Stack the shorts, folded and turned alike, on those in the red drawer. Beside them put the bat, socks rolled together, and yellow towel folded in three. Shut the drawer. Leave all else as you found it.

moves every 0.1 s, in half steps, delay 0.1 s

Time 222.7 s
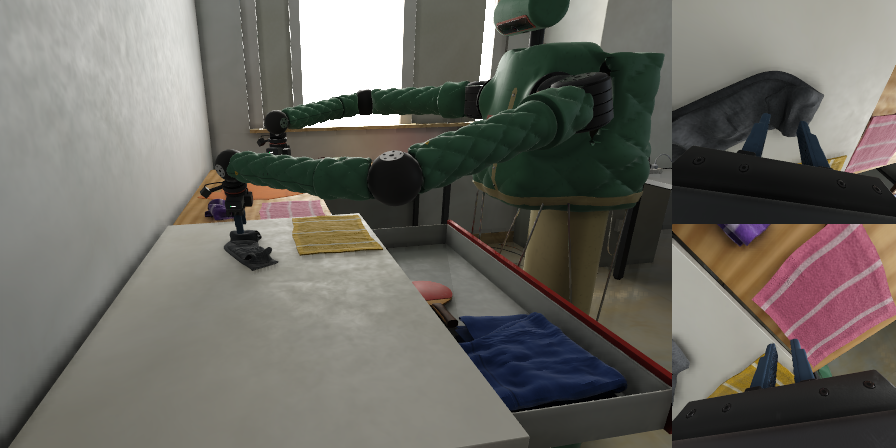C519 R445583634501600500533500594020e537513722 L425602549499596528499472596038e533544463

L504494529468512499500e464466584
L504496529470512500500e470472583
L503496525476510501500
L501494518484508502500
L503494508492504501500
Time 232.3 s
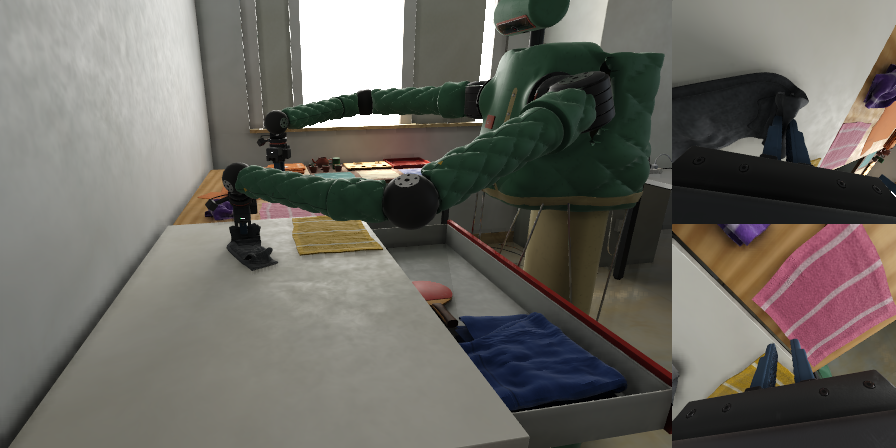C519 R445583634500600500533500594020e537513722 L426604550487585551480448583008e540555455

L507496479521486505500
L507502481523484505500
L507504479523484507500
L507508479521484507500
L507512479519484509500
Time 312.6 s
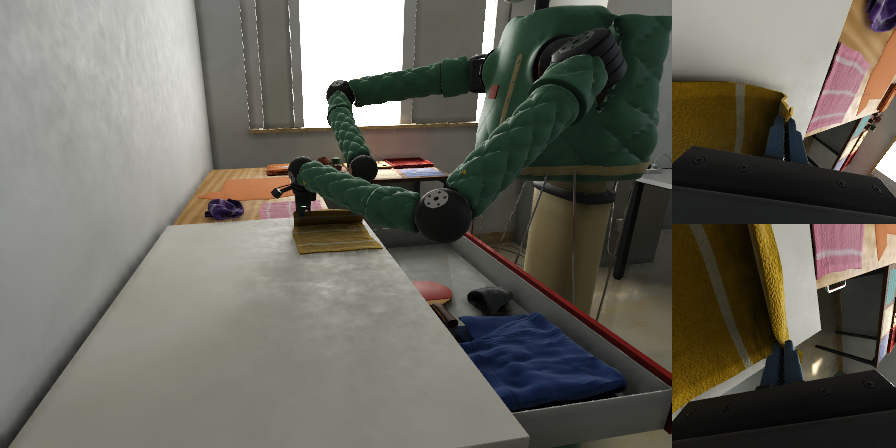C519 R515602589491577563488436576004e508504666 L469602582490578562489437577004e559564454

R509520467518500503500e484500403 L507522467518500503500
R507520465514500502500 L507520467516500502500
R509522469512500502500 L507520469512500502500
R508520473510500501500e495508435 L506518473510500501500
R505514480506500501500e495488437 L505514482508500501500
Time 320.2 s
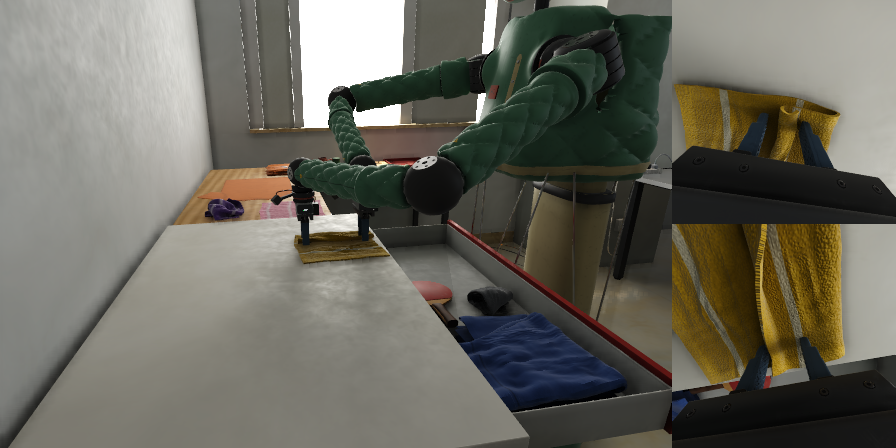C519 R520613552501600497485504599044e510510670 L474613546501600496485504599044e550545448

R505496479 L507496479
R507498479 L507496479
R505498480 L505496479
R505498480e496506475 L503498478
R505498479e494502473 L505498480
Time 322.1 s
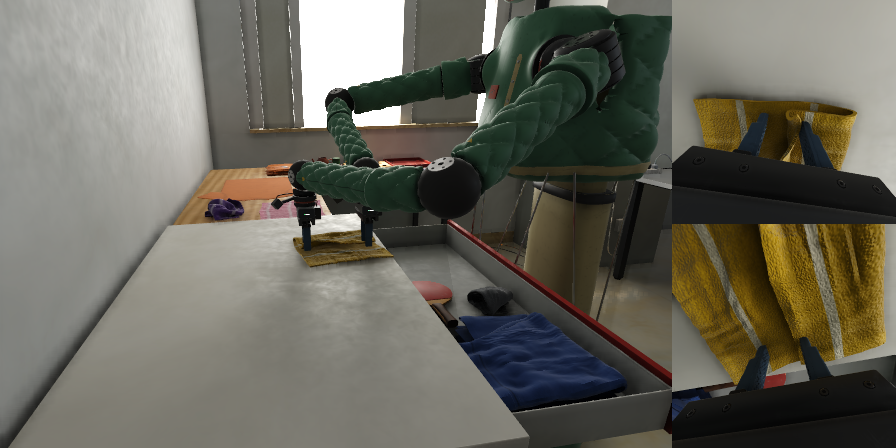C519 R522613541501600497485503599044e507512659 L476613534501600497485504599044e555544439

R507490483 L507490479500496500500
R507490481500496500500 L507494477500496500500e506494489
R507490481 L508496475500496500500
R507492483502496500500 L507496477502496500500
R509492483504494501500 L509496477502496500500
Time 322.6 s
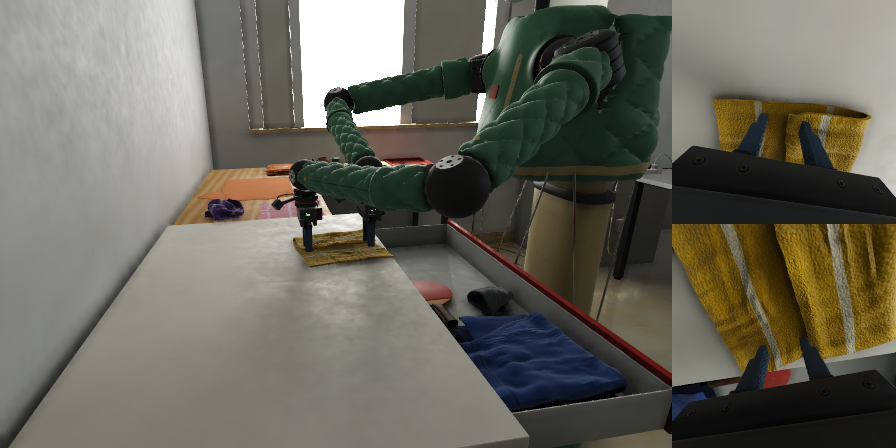C519 R523611536501600497483503598044e506511655 L477612528501600497482503598044e558543435

R510492483 L511496477502494500500
R510492483502496500500 L511496479
R510492483502496500500 L511494479502496502500
R509492483502496500500 L511492479502496502500
R506494489e497496479 L510492485502496500500
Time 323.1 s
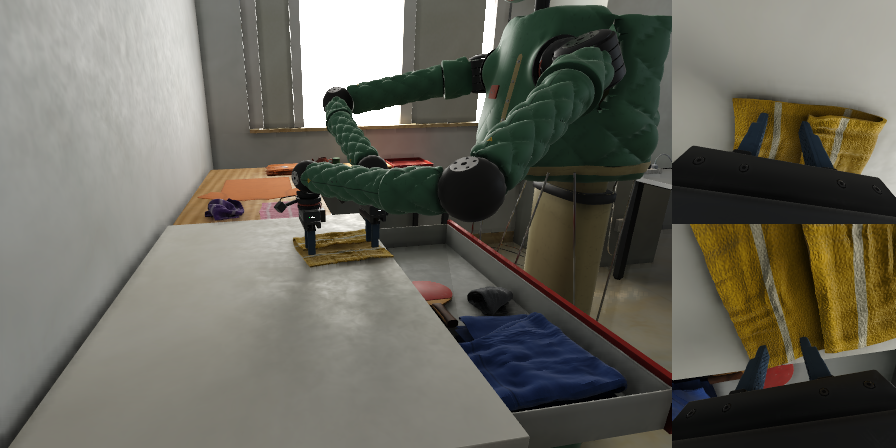C519 R525610531501600500478500598044e505511648 L480611522500600499478501598044e563543429

R505496493500498502500e498498486 L509492491
R505496497
hold
hold
hold
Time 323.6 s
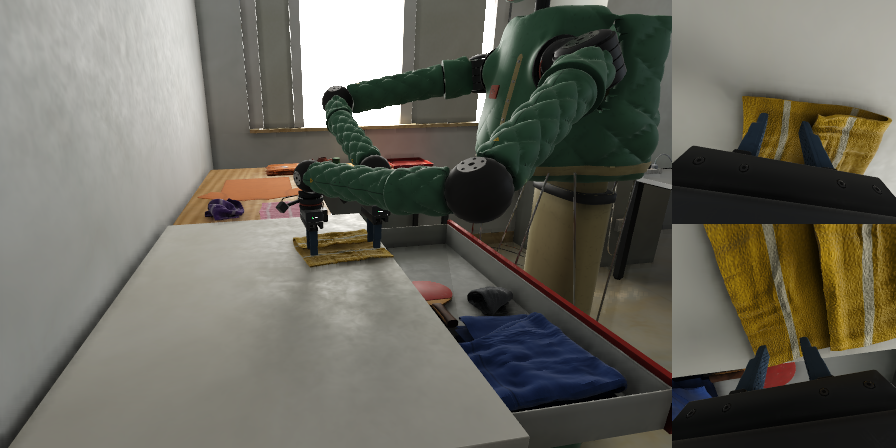C519 R526609529500600500477500597044e505510645 L481610520500600500477500597044e565542427

hold
hold
R502498502
R501498504
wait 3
R502496498500498500500 L505498497
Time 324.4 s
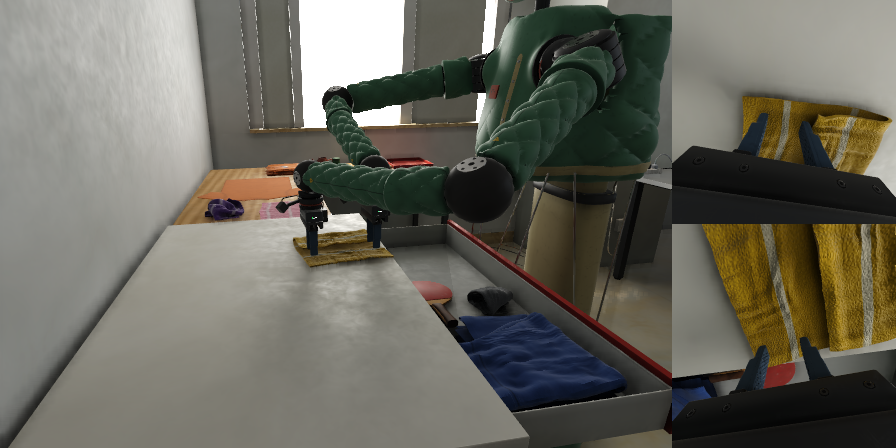C519 R526609530500600500477500597044e505510646 L481610520500600500477500597044e565542426

R505498495500498500496 L507498491500498500496
R508498489500498500500 L510498485500496500500
R508500485500496500492 L512498484500496500492
R508502485500496500500 L515500480
R508506485 L515502480500498500500
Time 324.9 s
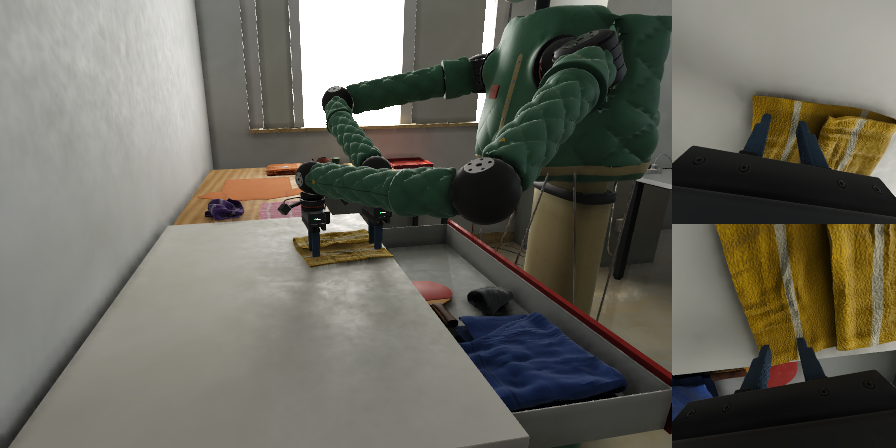C519 R527610527500600500475500597036e505510643 L483611516500600500475500597036e567542424

R508508487500498500500 L513506482
R508510487 L510510483500498500500
R505510491 L510510487
R505510495500500500497 L507508493500500500497
L504502499500500500497
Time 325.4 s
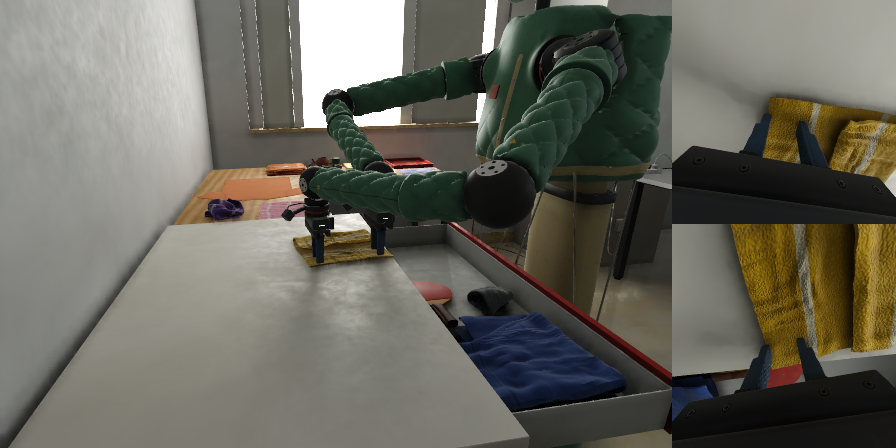C519 R528613523500600500474500596036e505513639 L486614512500600500473500596036e571543420

hold
hold
hold
L502498502
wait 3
R502498502
R502500502 L502500502
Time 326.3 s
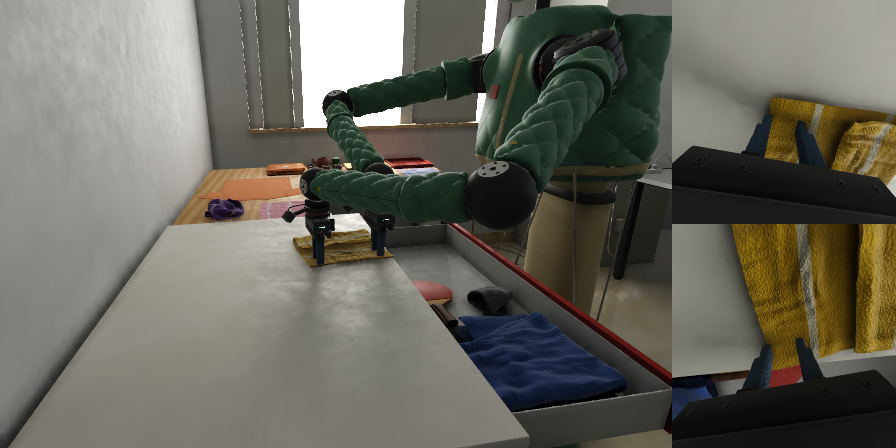C519 R528613523500600500474500596033e505514638 L486614511500600500473500596033e572543420

R502504502 L502502502
R502504502 L502504502
R502504502 L500504502
R502502502 L502502502
R504502503 L502502502
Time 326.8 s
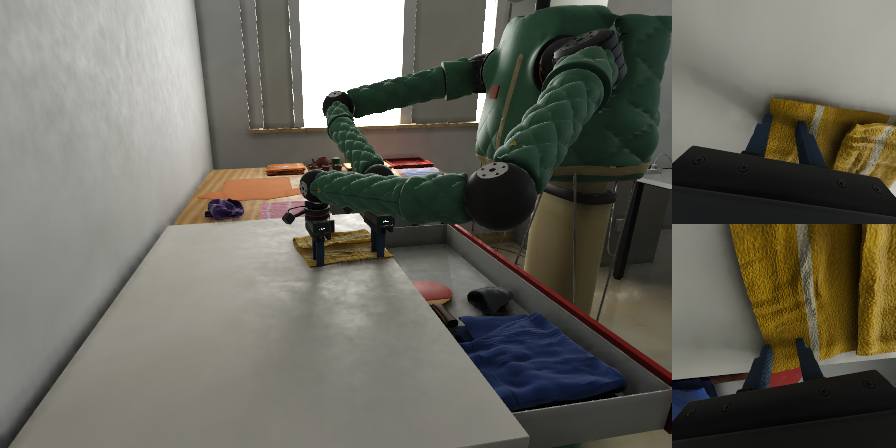C519 R528615523500600500474500596033e505514638 L486615512500600500473500596033e572544420

R502504500
R502504500 L502502500
R502504502
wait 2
R502504502500500500495 L502502502498500500495
R501504504 L501502504
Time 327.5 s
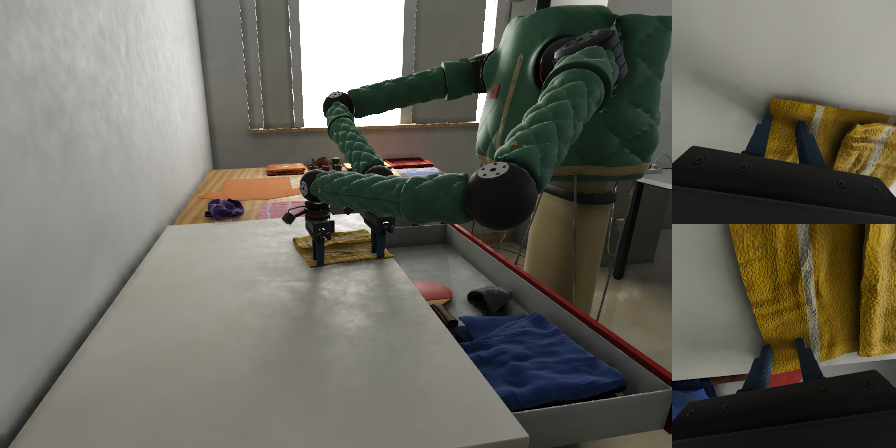C519 R528615523500600500474500596033e505515638 L486615511500600500473500596033e572544421

R501502506498500500494 L501502504500500500490
R501502508 L501502506
R501504508500500500494 L501502506500500500493
R501504508 L501502506
R501504508500500500495 L501502506498500500494
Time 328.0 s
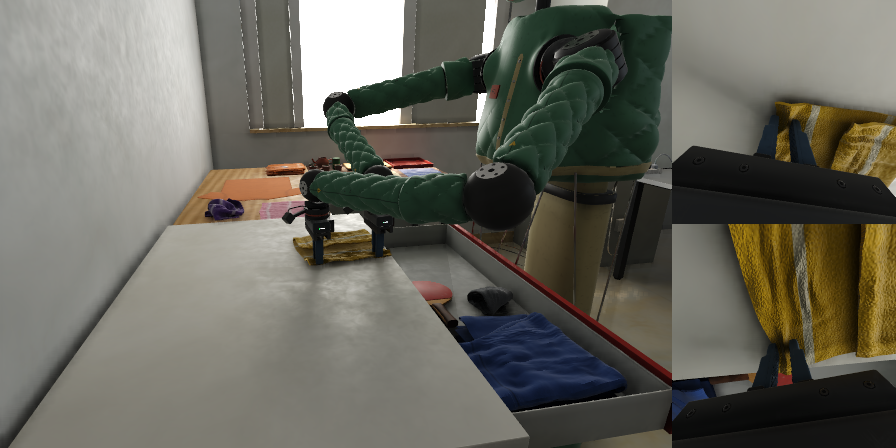C519 R528615523500600500473500596016e505515639 L485615512500600500473500596016e571544421

R501502508 L501502506
R501502508500500500496 L501502506500500500497
R501504508 L501502506
R501504508 L501502506
R501502510 L501502508
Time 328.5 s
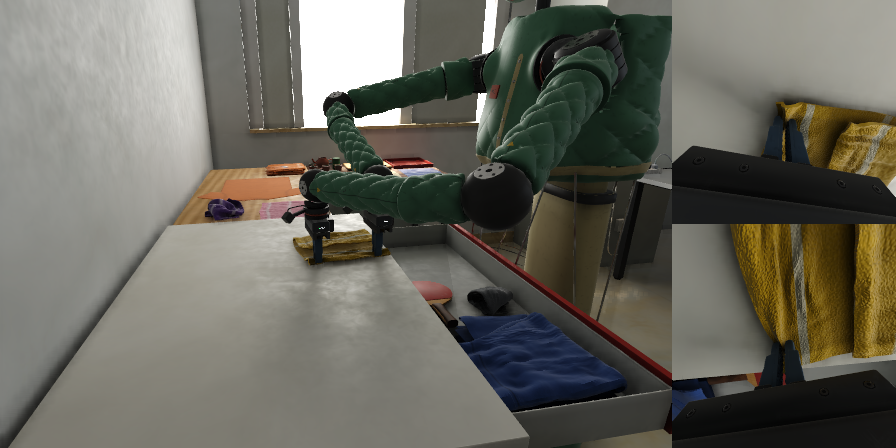C519 R528615524500600500473500596006e505515640 L485615513500600500473500596006e571544422

R501504510 L501502508
hold
L501502504
hold
hold
R499498506498500500500 L501496504498500500500
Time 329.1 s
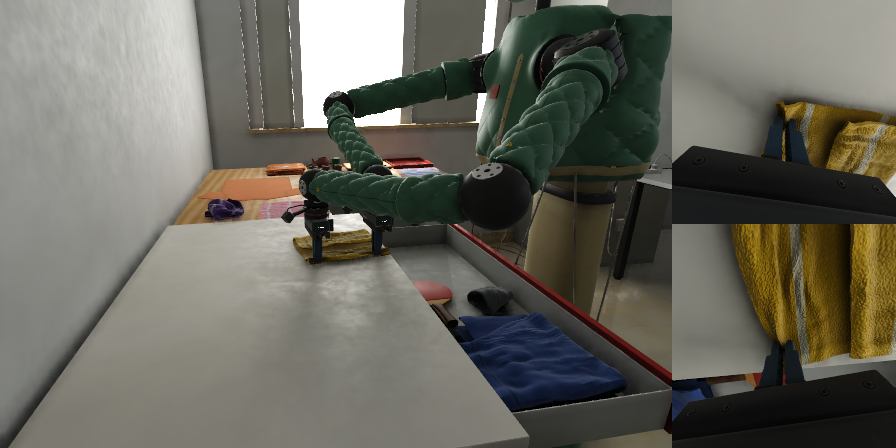C519 R528615525500600500473500596006e505515641 L485615514500600500473500596006e570544422

R499492508494500499500 L501490506494500499500
R499482510492500499500 L499482510490500499500
R500474512488500496500 L498474514488500498500
R498466516484500496500 L498466516484500496500
R497464520480500495500 L497462518480498495500
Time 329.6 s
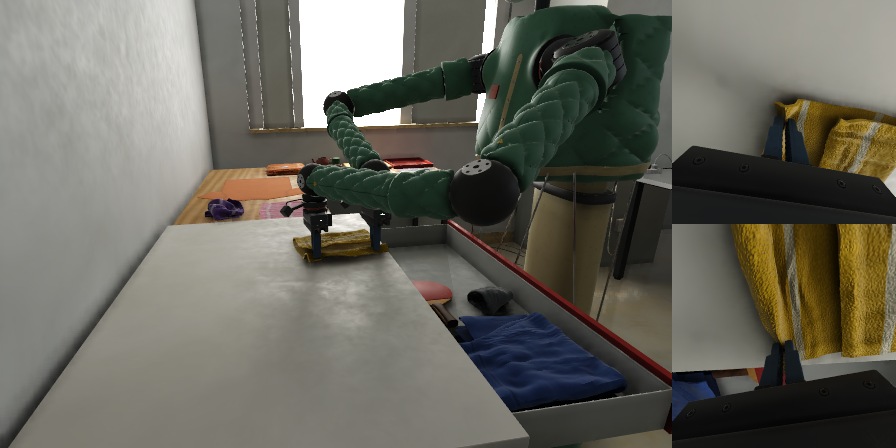C519 R527612527502600493473508596006e506515647 L484612516502600493473508596006e567543425

R495464523477500495500 L495462523477498495495
R494468525477500493500e515502575 L494468525477500493500
R494472527477500493500 L492470527477500493500
R492472527477500493500 L492472527475500492500e445478561
R491476531477498493500 L491474531475500494500e440466564
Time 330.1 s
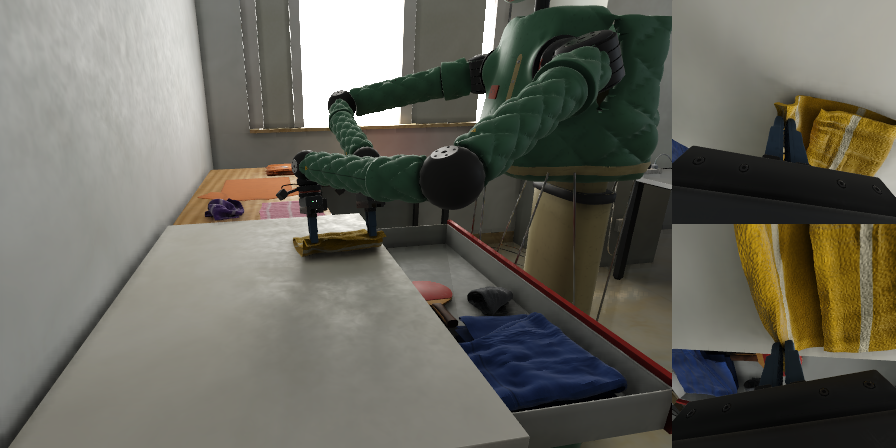C519 R525604533508596473474528592005e509514666 L482604522508596473474528592004e555539435

R489478535475498494500 L491476533475500494500e436452567
R491482535477500495500 L491480533477498493500e438446568
R491484535477500493500 L489482535477498493500e436444578
R491488533477500493500 L491486533477498493500e444452579
R489492535477500493500 L491492533479500495500e445452585
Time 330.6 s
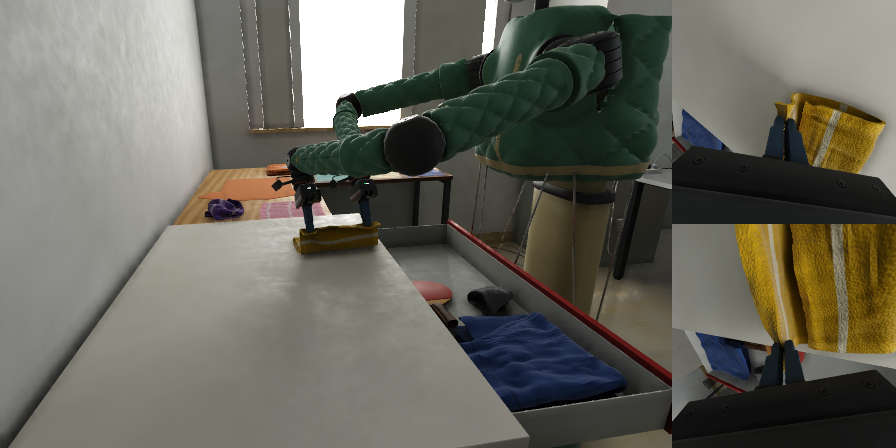C519 R522599543514587453476549584005e517516687 L479599531514587453476550583004e540526451

R491500533479498495500 L491500533479500495500e453458584
R491508531480498495500 L491506531479500493500e457466591
R492514529480500495500 L492512529481498493500e460472595
R492518529483500493500 L490516529482498495500e466478594
R492518529484500496500 L492518529484500496500e470480595
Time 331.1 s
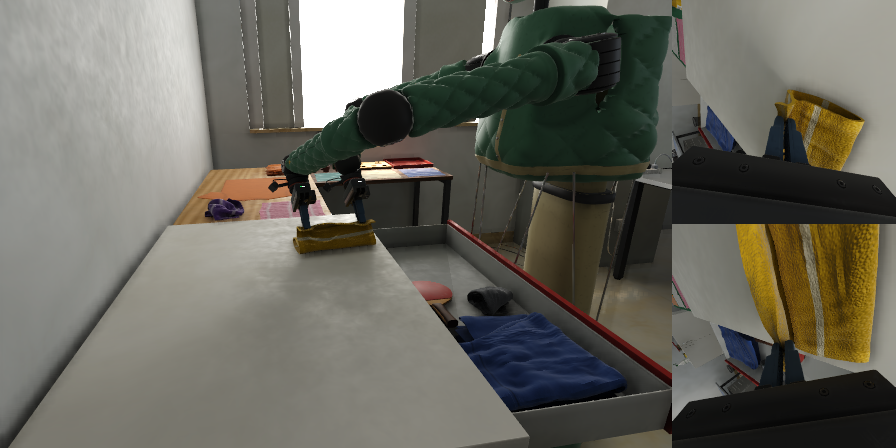C519 R519601552518576437478565573005e528521703 L476601539519575437478566572004e529514471

R494518529484500496500 L492518529486500496500e477486590
R494520529486500496500 L492518527486500498500e481490590
R492520527488500496500 L492518527488500498500e483496592
R495520523492500497500 L493518523490500497500e491508577
R495518520494500499500 L495516520494500497500
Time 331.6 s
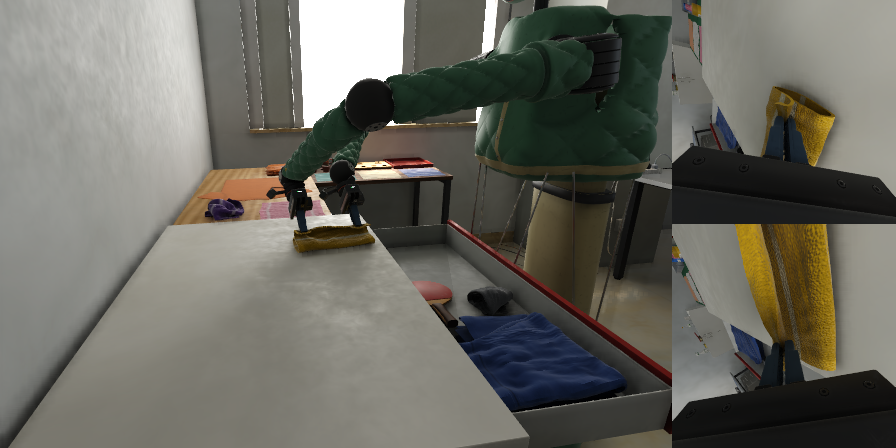C519 R516607560521567429481575564005e537528713 L473607547522567429480575564004e523508492

R496512512496500499500 L498512512496502499500
R501508508 L499508508496502499500
R502502502498500500500
hold
hold
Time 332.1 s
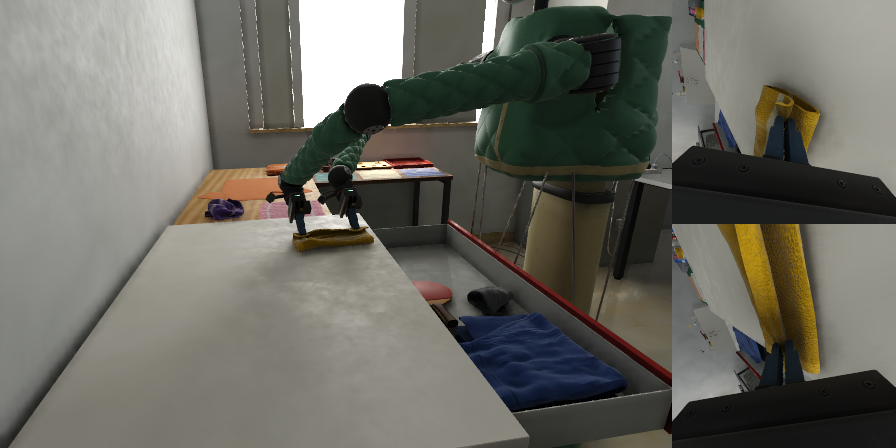C519 R515610563522564426482577561005e541532716 L472609550522564427482577562004e522510499

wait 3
R503496496 L503498496
hold
R505498497
R505498497 L503496496
hold
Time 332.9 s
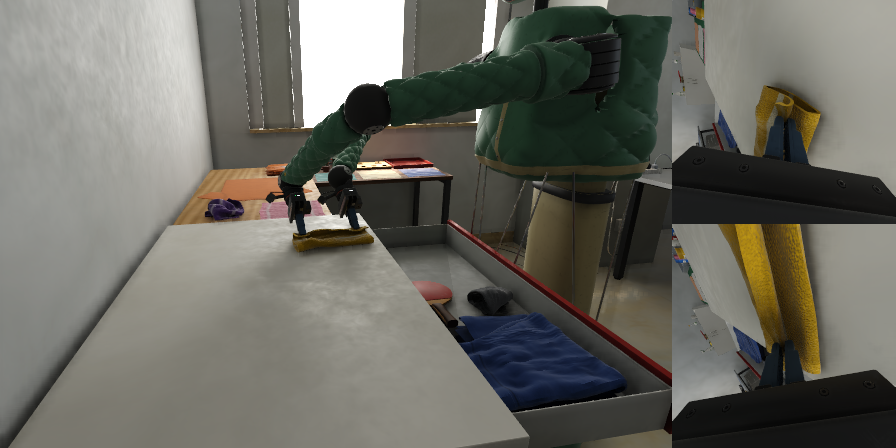C519 R515609562522564426482577561005e541532716 L472610550522564427482577562004e522510499

R502496498502500500521 L502496498500500500522
R502496502506500501500 L502496502504500503500
R499494506510500503500 L499494506510500503500
R499494504508498503500
hold
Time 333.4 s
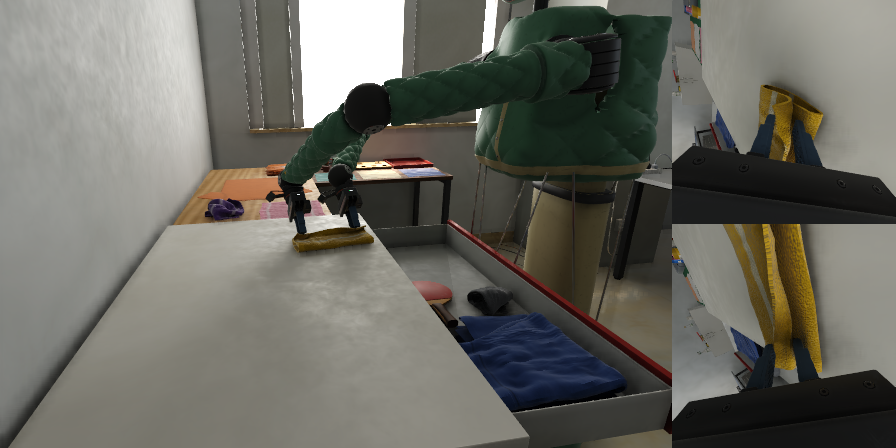C519 R515609563521567429481574564026e539530715 L472609551521567429481574564026e522510497

R504498499502500500500 L504496501
hold
hold
hold
R502496500508500503500 L502498500508500503500
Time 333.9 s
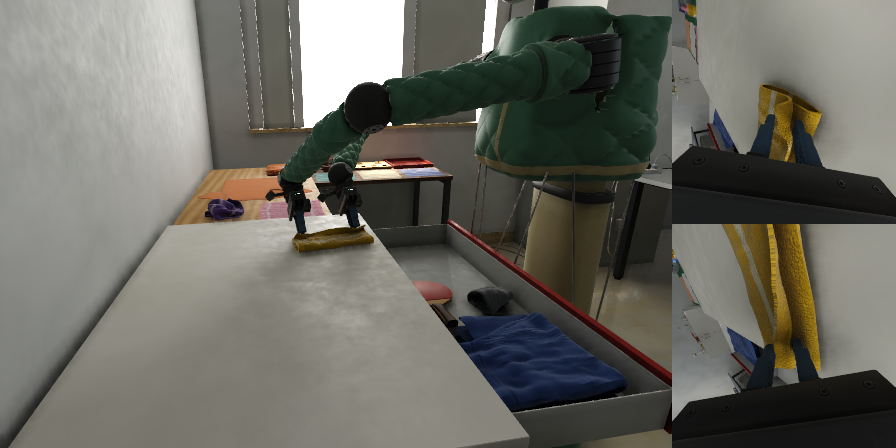C519 R515609563521568430480573565026e539529715 L472609551521568429481574565026e522509497

R501498504516500504500 L499498504515500506500
R499496508523500507500e469462477 L499496506525500508500
R499500510531500509500e464458472 L499498510531500509500
R497498510533500511500e462462466 L499498510533500509500
R498502512535500511500 L498502512533500511500
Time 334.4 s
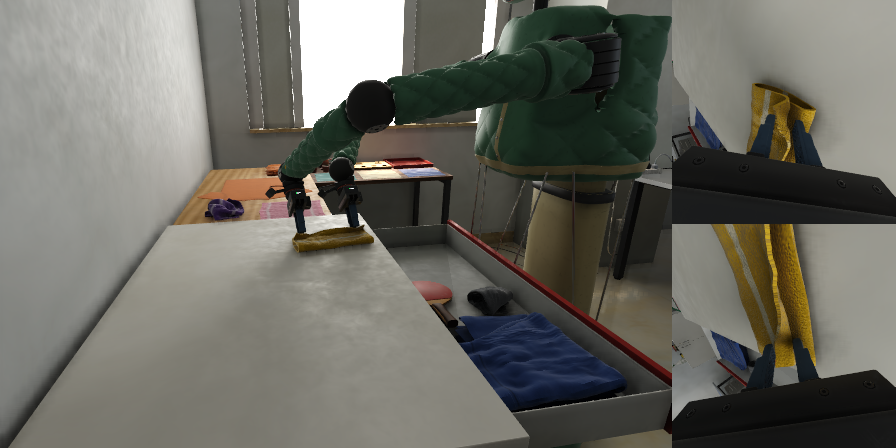C519 R514609565518579442477561576026e533521712 L471609553517579441477561576026e523508489

R498502514533500511500 L498502512533500511500e513512455
R498502512535500509500 L498502512535500511500e513514455
R498502512535500509500 L496500512535500509500e514518456
R498500512535500511500 L496500512535500509500
R498502516533500511500 L498500514533500511500
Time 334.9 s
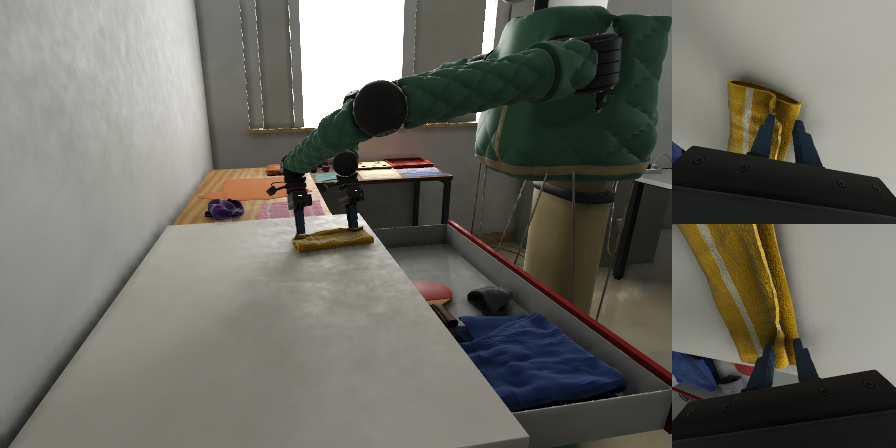C519 R513610569510595469473533591026e525513702 L470610556509594469473533590026e527509474

R495500520533500509500 L497502518533500511500
R495500523531500509500 L494500525531500509500
R492500529529500508500e475476460 L492500527529500508500
R492496529521498507500e485480478 L492496529521500507500
R492492529514500504503e495488493 L492494527514498504503
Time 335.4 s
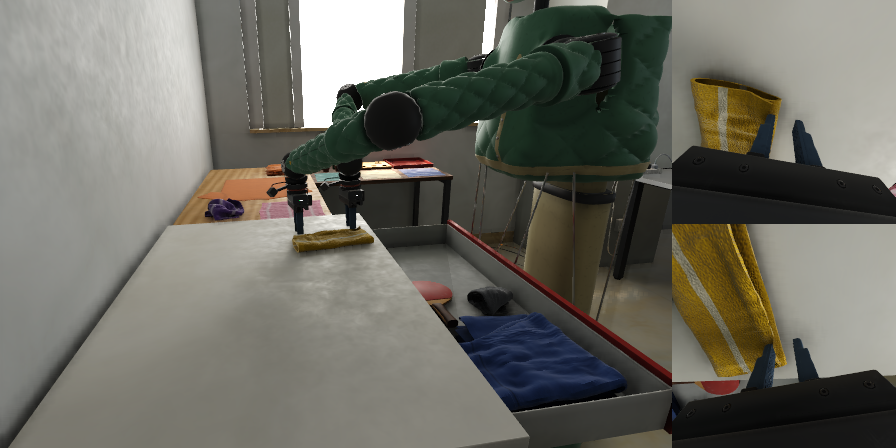C519 R511611575501600497472504596026e518507692 L468611562501600497471503596026e532515462

R495492523508500501500 L495490523
R498494516 L498492516502500502500
L499494506
R502496500 L502496500502500500500
hold
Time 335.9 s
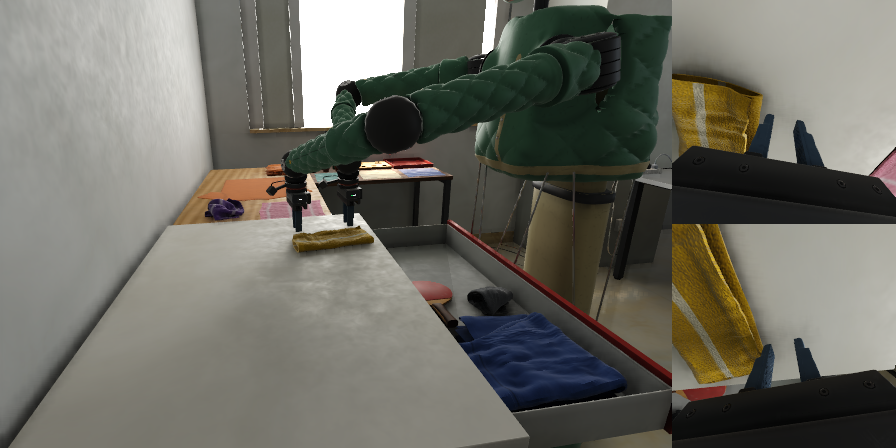C519 R509610580499600503471497596029e518504693 L466610567499600503471497596029e532517463

hold
L502496498
hold
hold
hold
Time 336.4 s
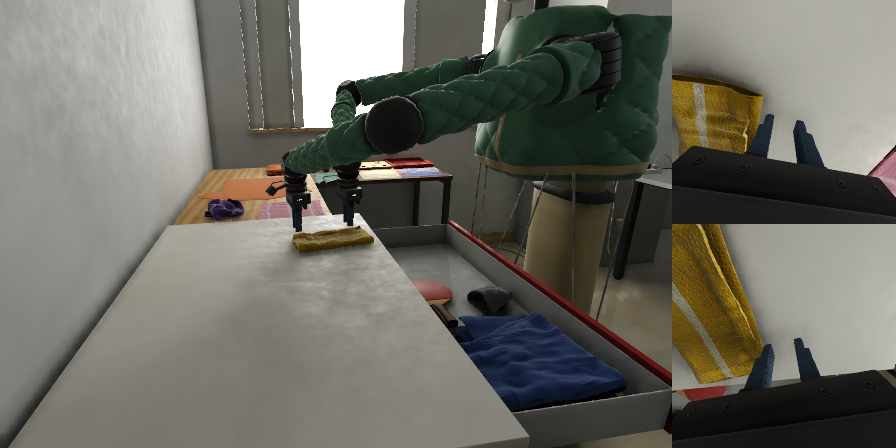C519 R509610580499600503471497596029e518504693 L466610567499600503471496596029e532517463

hold
R505486493498500500503 L503486492498500500504
R508476487498500500513 L506476487496500499514
R512470475496500499500 L510470473496500499500e499482492
R516472462496500499518 L516474460496502499505
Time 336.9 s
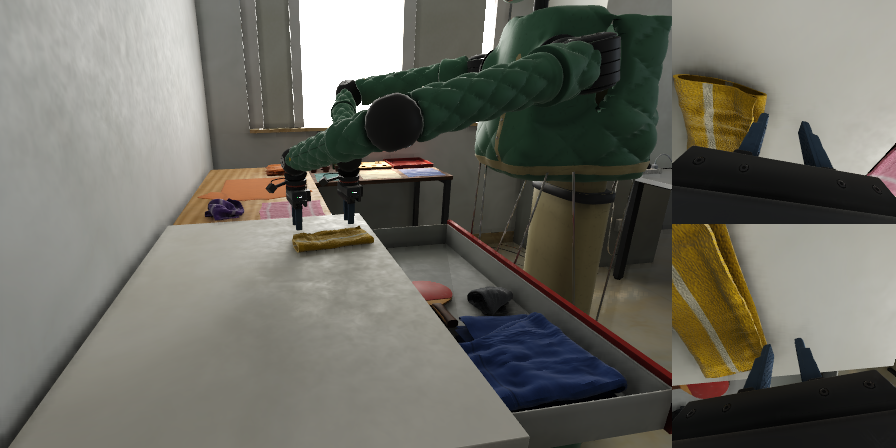C519 R510607579500600502471498596041e518503693 L467607566499600502471498596043e532515462

R517482452 L517484452
R518494446500500500506e477506450 L518494448498500498506
R518500446 L516498446
R516500446500500500503 L516500446500500500504
R515510452 L515510452
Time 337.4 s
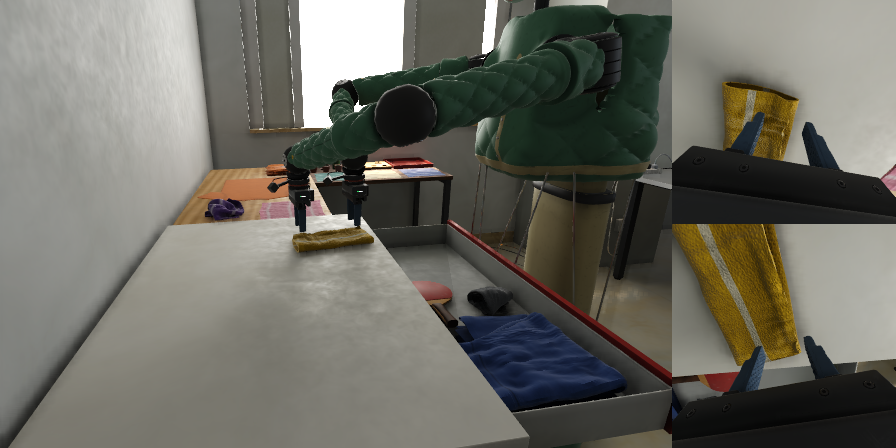C519 R514605566500600501471499596058e514504684 L471605552500600500471500596058e536511452

R514518460 L512518459e513510480
R510524475 L510524475
R506522489 L506522487
R503512496 L505512497
L502502500
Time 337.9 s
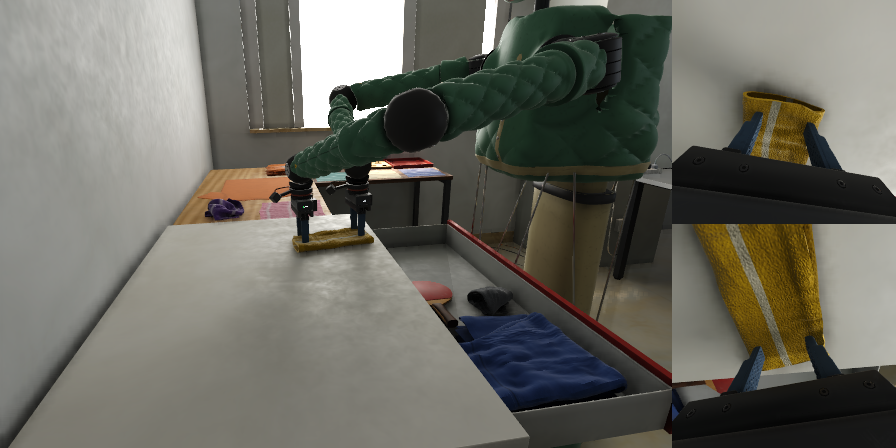C519 R516610558500600501471499596058e511509675 L473610545500600500471500596058e539513446

hold
hold
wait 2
R502498500
R502498502 L502498502
hold
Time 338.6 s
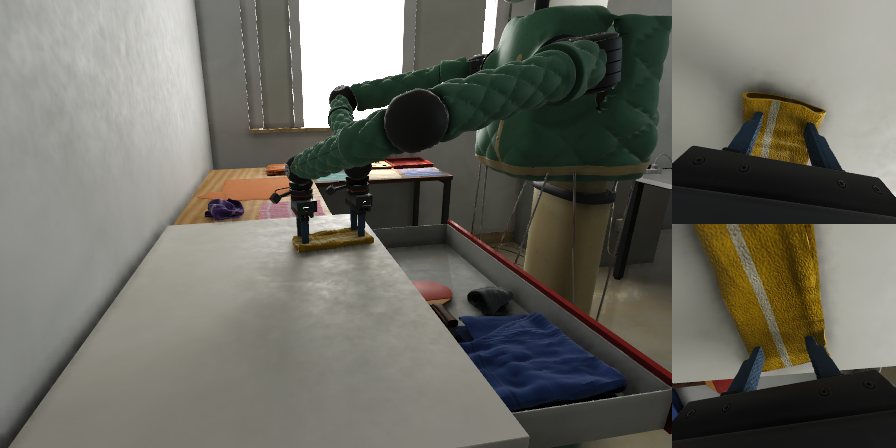C519 R516610558500600500471500596058e511509675 L473610545500600500471500596058e540513446

R502498500
hold
hold
R502508500 L502506498
R502516502e499508494 L502514500
L502512500
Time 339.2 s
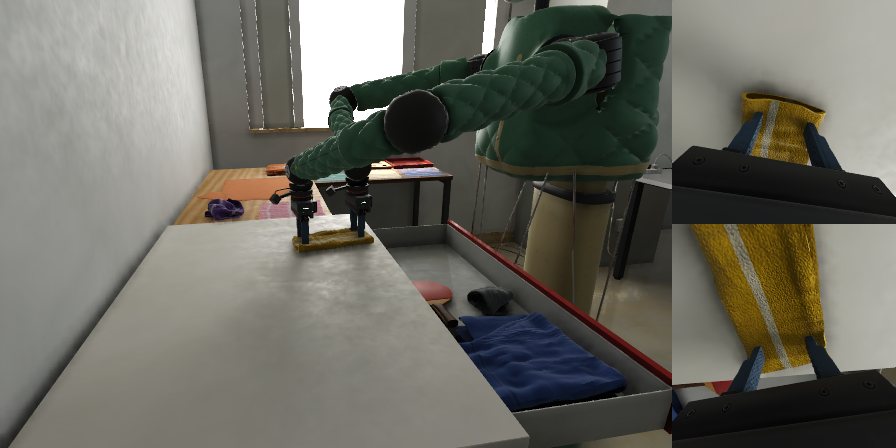C519 R516612558500600500471500596058e511510675 L473612545500600500471500596058e540514446

R502502500
hold
R502498500
hold
R502500500 L502500498
R502504500 L502502498
R502504500 L502502500
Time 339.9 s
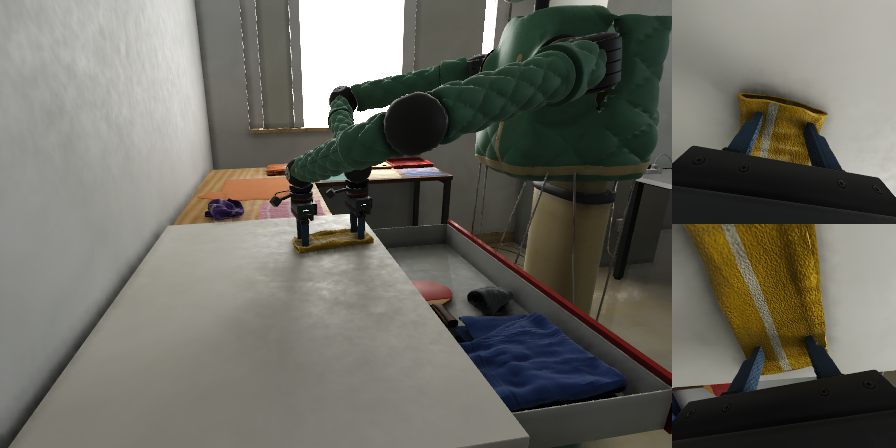C519 R516613559500600500471500596058e511510675 L473613545500600500471500596058e540515446

R502504500 L502502500
hold
L502502500
R502502500 L502502500
R502504500
L502502500
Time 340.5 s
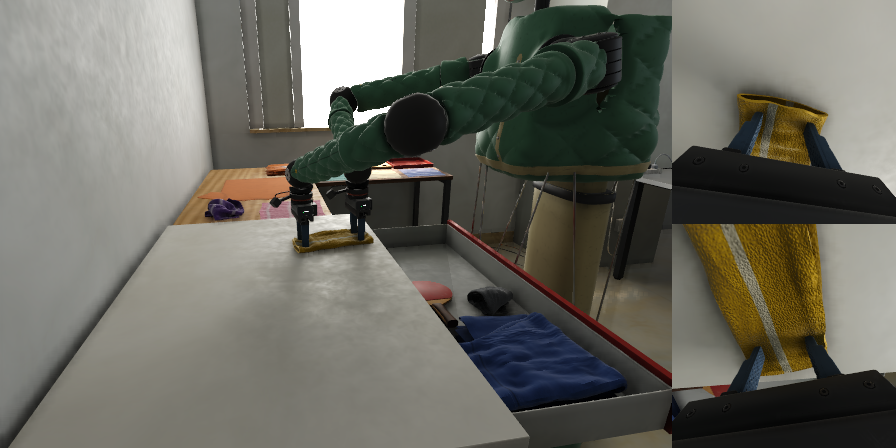C519 R516614558500600500471500596058e511510675 L472614545500600500471500596058e540515447

L502504500
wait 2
R502504500500500500490 L502502498500500500490
R502504498500500500490
R502502498500500500490 L502502498500500500490
R503502496500500500490 L503504496
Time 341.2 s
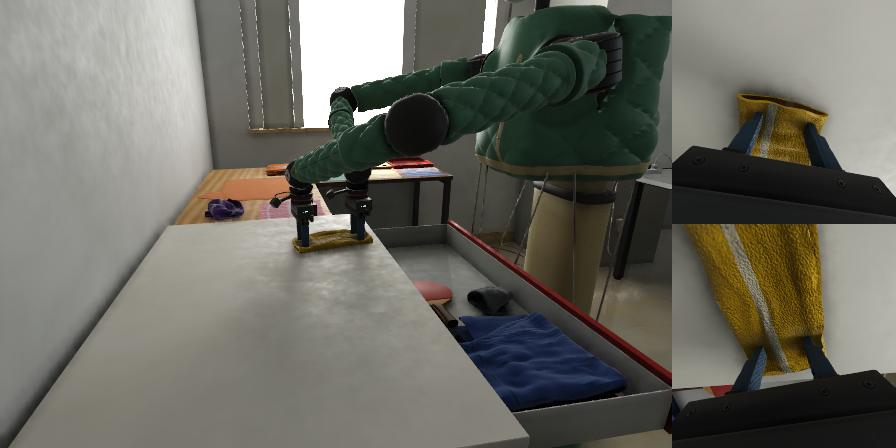C519 R516614558500600500471500596048e511511675 L472614545500600500471500596058e540516447

R505504497500500500490 L505502495
R505504497500500500490 L505502495
R505502497500500500490 L505504495500500500490
R502504498500500500490 L505504497500500500490
R502504498500500500490 L503502496500500500490
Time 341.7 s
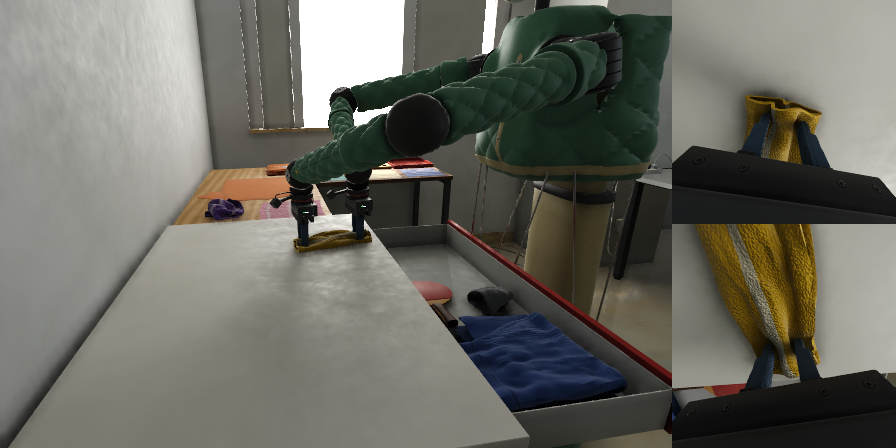C519 R516614557500600500471500596024e511511674 L473614544500600500471500596038e540516446

R504504499500500500490 L503502494500500500490
R505504497500500500490 L505504495500500500490
R505504497502500500492 L505504497498500500490
R504504499502502500493 L503504496498500500490
R504506499500502500493 L502504498500500500490
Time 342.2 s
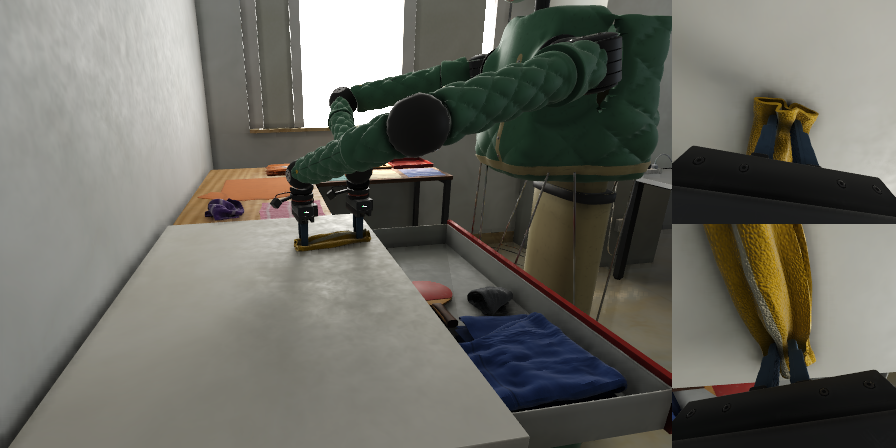C519 R516614557500600501471499596013e511511673 L473614544500600500471500596015e540516445

R504506499498500500494 L502504498500500500493
R504504501500500498494 L502504498500500500493
R504504501500500498500 L502504498500500500494
L502504498500500500494
L502504500500500500494
hold
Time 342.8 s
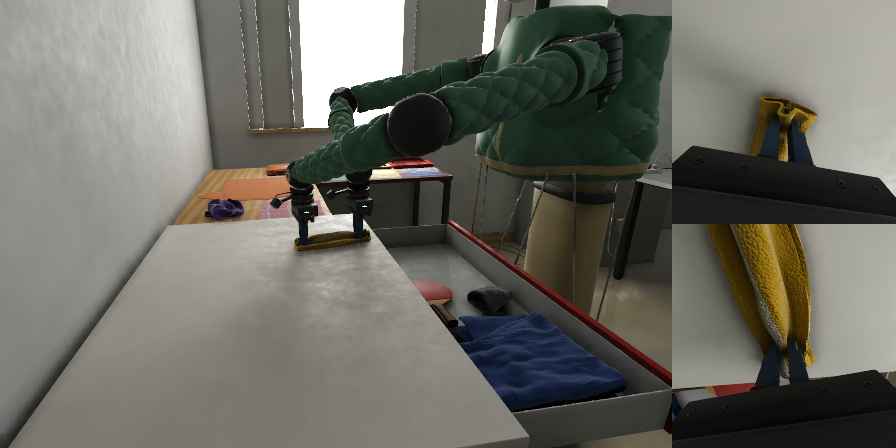C519 R516613557500600500471499596012e511511673 L473614543500600500471500596011e541516445

hold
R504494501 L502494500
R506480499 L502480500500502502500
R508464497498502500500 L506462501498504502500
R515452496498506500500 L511448506498506502500
R527450496500512500500e498486500 L522448513500512500500
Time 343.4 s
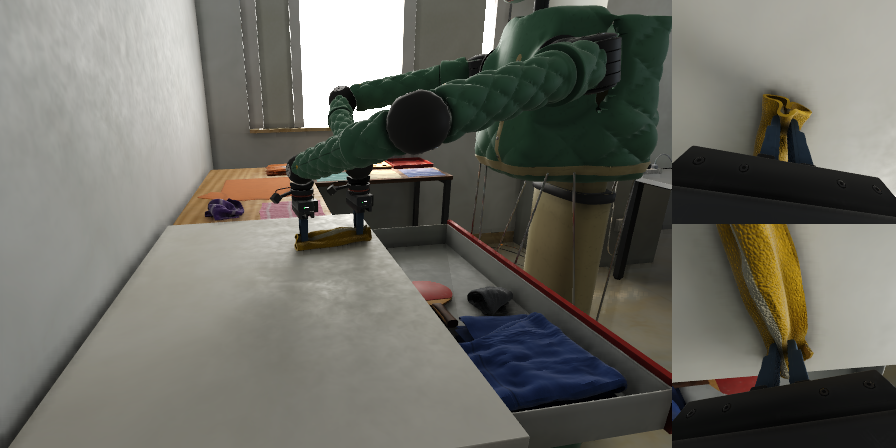C519 R516609556500600500472500596012e511510674 L473609543500600499473500596011e541514444

R537458493500516500500e495486491 L532458519500518500500
R536472491500516500500e497498492 L530474518500518500500e493490509
R527484494500514498500e499506494 L524484516500514500500
R517494496500510498500 L513492508
R506498499 L506498503500504500500
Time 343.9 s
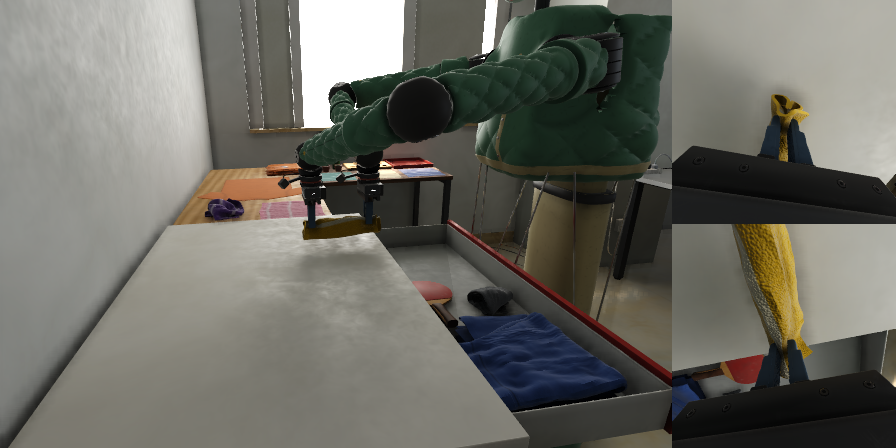C519 R524601555500600500484500599012e510506673 L480601548499600499485500599011e540508443

L502498500
hold
hold
hold
hold
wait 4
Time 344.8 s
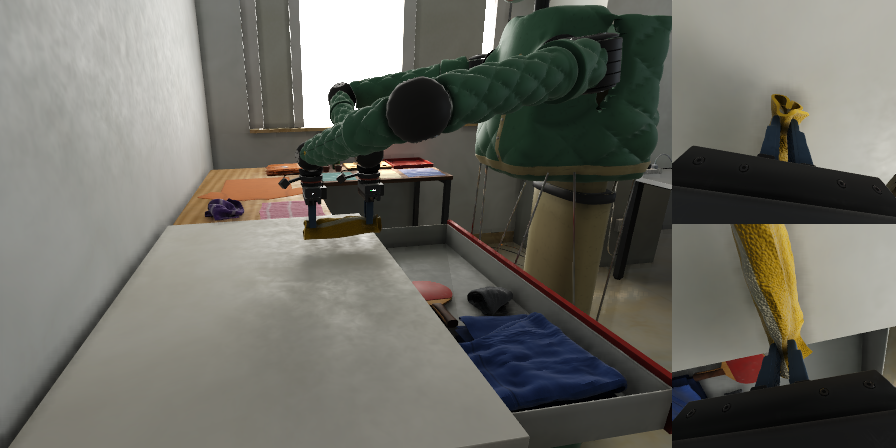C519 R524601555501600500485500599012e510507673 L480601548499600499485500599011e540508443

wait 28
B496500500
B484500500
R506496501 B469500500
R512492502500502502500 B456500500
L512488502500504502500 B448500501
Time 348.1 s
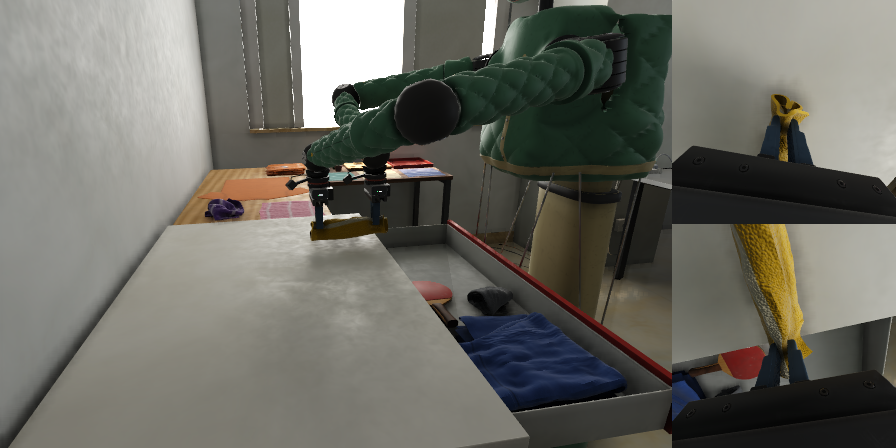C519 R532602556501600500485500599012e517506674 L488602549500600500485500599011e547508444

B446499502
L500498500500502500500 B453499501
B468500500
B484500499
hold
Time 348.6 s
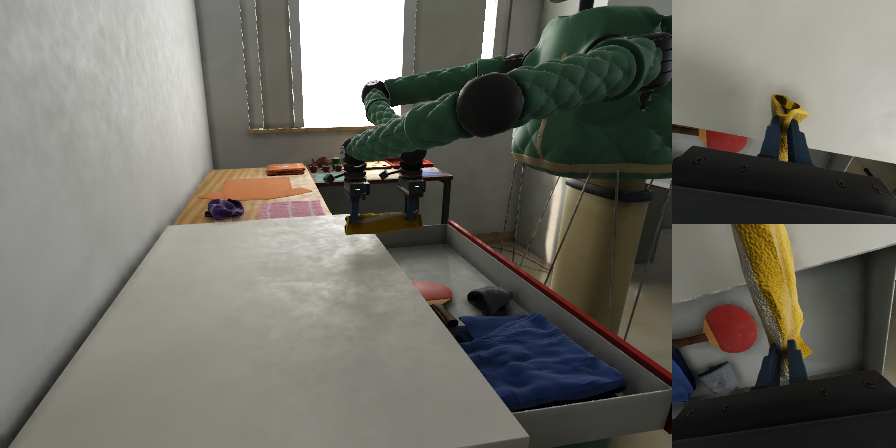C519 R557600559500600499484500599012e540507677 L513600552499600499485500599011e571508447

hold
hold
hold
hold
hold
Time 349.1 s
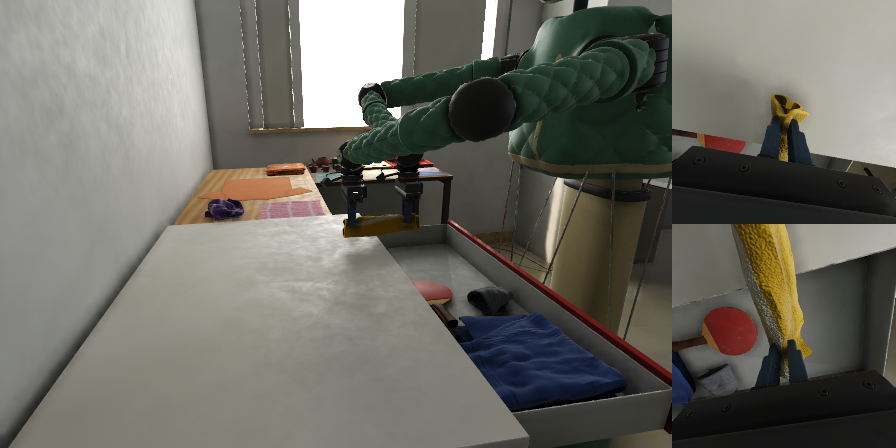C519 R555601559500600500485500599012e542507678 L511601552500600500486500599011e572508448

hold
hold
hold
hold
hold
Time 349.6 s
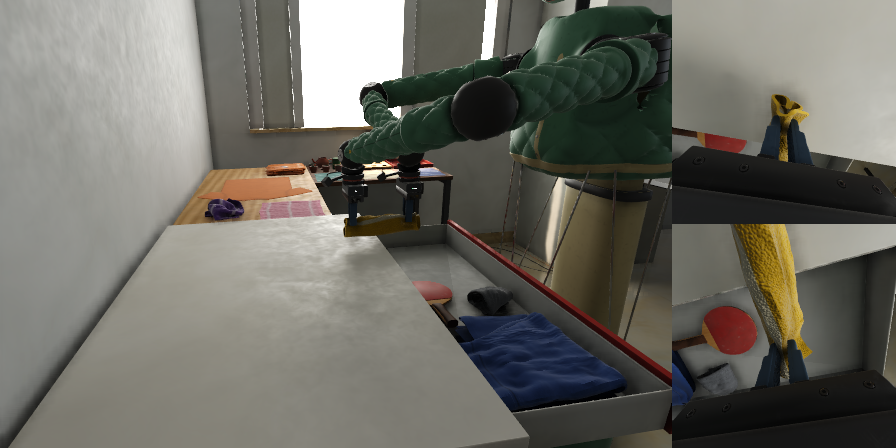C519 R556601559501600500485500599012e542507678 L511601552500600500486500599011e572508448

R514496502 L514494502
R524496503 L524496503
R536498505 L534498505
R543498508 L543498508
R555500510 L555498510
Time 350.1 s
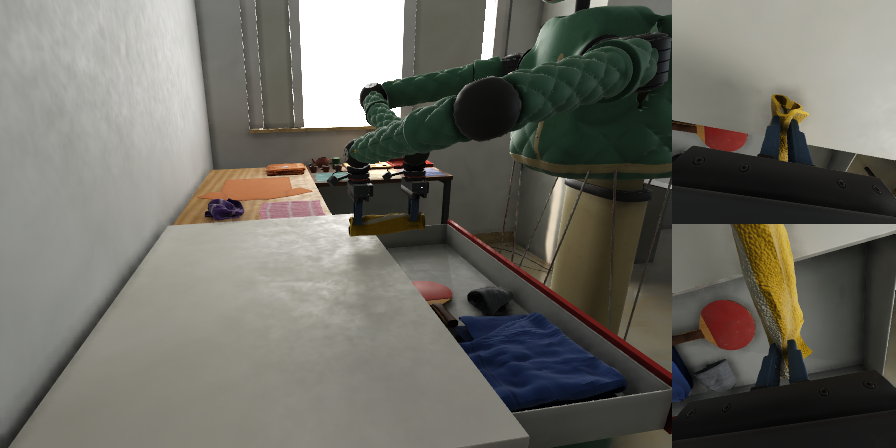C519 R561601560500600500485500599012e542507678 L517601553499600499486500599011e573509446

R565498511e500510498 L565498513e505506497
R571500512e501510494 L571500514e505506495
R569500512 L571500512e505508495
R569502512 L571504512500500498500e507516493
R567506512 L567506512e505514497
